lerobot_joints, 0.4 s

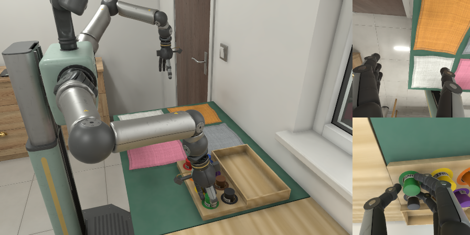R joints 120 87 -129 112 -69 -7 24, 456 -485 52, 24 0 -97, 0 100 0, 42, tips 0 -31 145, 23 14 146, 0 29 146, -23 17 147. L joints -37 136 36 102 -71 32 -134, 520 354 227, 0 0 -100, 0 -100 0, 126, tips 0 76 145, 23 -74 147, 0 -74 147, -23 -74 147. Torso joints 677. Base. Camera 173 -1131 721, 23 86 -46, 96 -27 -2
{"right_j1.pos": 120.0, "right_j2.pos": 86.5, "right_j3.pos": -128.5, "right_j4.pos": 111.9, "right_j5.pos": -68.9, "right_j6.pos": -7.4, "right_j7.pos": 23.7, "right_grip.pos": 34, "right_thumb_x.pos": 0.0, "right_thumb_y.pos": -30.9, "right_thumb_z.pos": 145.2, "right_index_x.pos": 23.0, "right_index_y.pos": 14.3, "right_index_z.pos": 146.3, "right_middle_x.pos": 0.0, "right_middle_y.pos": 29.2, "right_middle_z.pos": 146.2, "right_ring_x.pos": -23.0, "right_ring_y.pos": 16.5, "right_ring_z.pos": 147.0, "left_j1.pos": -36.7, "left_j2.pos": 136.2, "left_j3.pos": 35.7, "left_j4.pos": 101.9, "left_j5.pos": -70.8, "left_j6.pos": 32.2, "left_j7.pos": -134.2, "left_grip.pos": 100, "left_thumb_x.pos": 0.0, "left_thumb_y.pos": 75.7, "left_thumb_z.pos": 144.9, "left_index_x.pos": 23.0, "left_index_y.pos": -74.1, "left_index_z.pos": 146.5, "left_middle_x.pos": 0.0, "left_middle_y.pos": -74.1, "left_middle_z.pos": 146.5, "left_ring_x.pos": -23.0, "left_ring_y.pos": -74.1, "left_ring_z.pos": 146.5, "t1.pos": 677.5, "forward.pos": 0.0, "left.pos": 0.0, "turn_left.pos": 0.0}

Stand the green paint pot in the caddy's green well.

{"right_j1.pos": 120.0, "right_j2.pos": 86.5, "right_j3.pos": -128.5, "right_j4.pos": 111.9, "right_j5.pos": -68.9, "right_j6.pos": -7.4, "right_j7.pos": 23.7, "right_grip.pos": 42, "right_thumb_x.pos": 0.0, "right_thumb_y.pos": -36.0, "right_thumb_z.pos": 145.2, "right_index_x.pos": 23.0, "right_index_y.pos": 31.6, "right_index_z.pos": 146.4, "right_middle_x.pos": 0.0, "right_middle_y.pos": 35.3, "right_middle_z.pos": 146.2, "right_ring_x.pos": -23.0, "right_ring_y.pos": 32.6, "right_ring_z.pos": 146.2, "left_j1.pos": -36.7, "left_j2.pos": 136.2, "left_j3.pos": 35.7, "left_j4.pos": 101.9, "left_j5.pos": -70.8, "left_j6.pos": 32.2, "left_j7.pos": -134.2, "left_grip.pos": 100, "left_thumb_x.pos": 0.0, "left_thumb_y.pos": 75.7, "left_thumb_z.pos": 144.9, "left_index_x.pos": 23.0, "left_index_y.pos": -74.1, "left_index_z.pos": 146.5, "left_middle_x.pos": 0.0, "left_middle_y.pos": -74.1, "left_middle_z.pos": 146.5, "left_ring_x.pos": -23.0, "left_ring_y.pos": -74.1, "left_ring_z.pos": 146.5, "t1.pos": 677.5, "forward.pos": -0.1, "left.pos": -0.1, "turn_left.pos": 0.0}
